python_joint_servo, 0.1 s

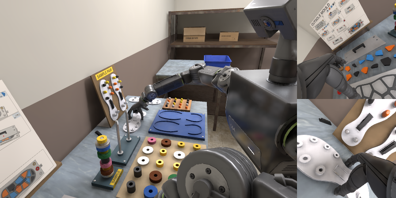R joints 41 83 -62 86 66 -34 31, 490 -543 12, 0 0 -100, 96 -27 0, 67, tips 13 0 105, 20 80 105, 5 79 105, -8 33 55, -18 33 50. L joints 132 84 -117 133 75 -74 52, 431 299 239, 0 0 -100, -100 0 0, 81, tips 13 10 103, 18 -89 104, 3 -90 105, -11 -90 102, -24 -88 86. Torso joints 679. Base. Camera 405 451 572, 0 -92 -40, -100 1 -3
right.servo_j([0.709, 1.449, -1.088, 1.507, 1.149, -0.600, 0.549])
right.gripper.move(0.067)
right.move_thumb(0.013, 0.000, 0.105)
right.move_index(0.020, 0.080, 0.105)
right.move_middle(0.005, 0.079, 0.105)
right.move_ring(-0.008, 0.033, 0.055)
right.move_little(-0.018, 0.033, 0.050)
left.servo_j([2.308, 1.458, -2.044, 2.323, 1.308, -1.286, 0.901])
left.gripper.move(0.081)
left.move_thumb(0.013, 0.010, 0.103)
left.move_index(0.018, -0.089, 0.104)
left.move_middle(0.003, -0.090, 0.105)
left.move_ring(-0.011, -0.090, 0.102)
left.move_little(-0.024, -0.088, 0.086)
torso.move(0.679)
base.move(0.000, 0.000, 0.000)

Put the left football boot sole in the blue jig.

right.servo_j([0.703, 1.437, -1.091, 1.493, 1.143, -0.589, 0.549])
right.gripper.move(0.068)
right.move_thumb(0.012, -0.001, 0.105)
right.move_index(0.020, 0.079, 0.105)
right.move_ring(-0.009, 0.033, 0.055)
right.move_little(-0.017, 0.033, 0.050)
left.servo_j([2.307, 1.454, -2.044, 2.322, 1.308, -1.286, 0.903])
